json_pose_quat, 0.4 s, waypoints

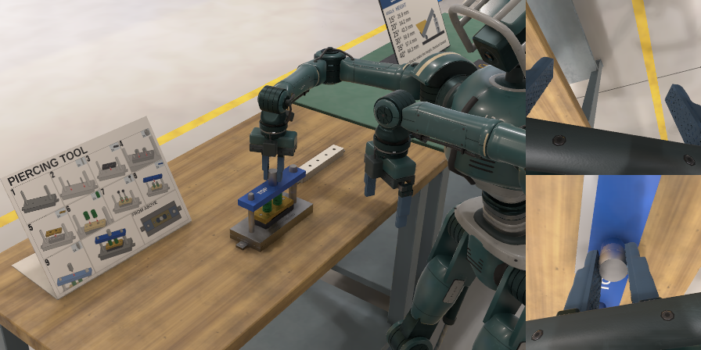R 465 -303 152, 1 1 -100, -82 58 0, 24. L 400 116 299, 0 0 -100, 0 100 0, 110. Base. Camera 1055 1103 1052, -32 -80 -51, -93 37 0
{"right": {"position": [0.465, -0.303, 0.152], "rotation": [0.005, -0.459, 0.888, 0.004], "gripper": 0.024}, "left": {"position": [0.400, 0.116, 0.299], "rotation": [0.000, -0.001, 1.000, 0.000], "gripper": 0.110}, "base": [0.000, 0.000, 0.000]}

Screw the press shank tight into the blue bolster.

{"right": {"rotation": [0.008, -0.459, 0.888, 0.006], "gripper": 0.039}}
